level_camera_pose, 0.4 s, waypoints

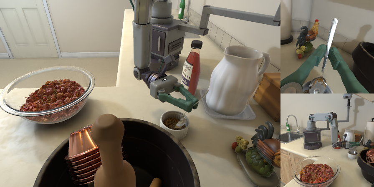R 135 295 358, 59 0 -81, -81 -3 -59, 7. Camera 432, 0 59 81, 100 -1 0
R534574339559500419419497441007

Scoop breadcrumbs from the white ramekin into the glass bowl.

R534576339559500419419498441000
